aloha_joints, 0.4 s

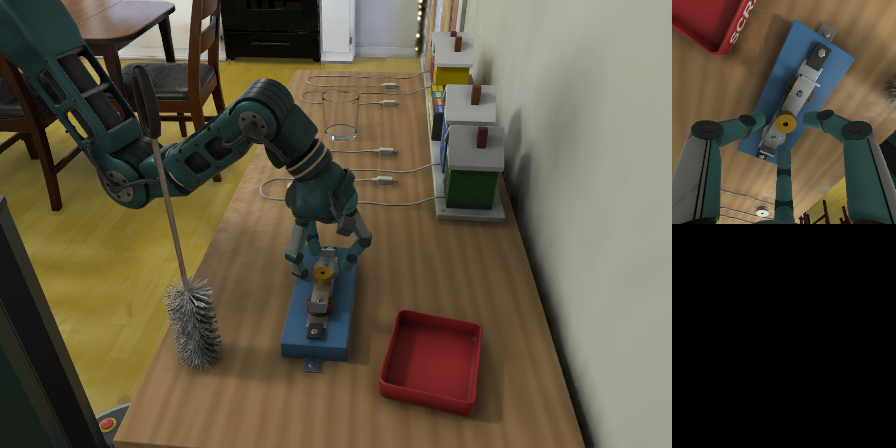R joints 34 23 105 8 -88 170, 472 -246 85, 0 0 -100, -93 36 0, 52, tips 0 -34 152, 30 17 152, -30 17 152. Torso joints 845. Base. Camera 359 -867 584, 17 81 -57, 98 -22 -1
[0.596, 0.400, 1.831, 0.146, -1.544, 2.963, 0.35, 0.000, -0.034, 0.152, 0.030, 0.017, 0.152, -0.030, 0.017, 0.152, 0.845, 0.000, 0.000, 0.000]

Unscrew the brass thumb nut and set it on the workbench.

[0.600, 0.376, 1.802, 0.149, -1.492, 2.952, 0.13, 0.000, -0.020, 0.150, 0.014, 0.008, 0.149, -0.014, 0.008, 0.148, 0.845, 0.000, 0.000, 0.000]
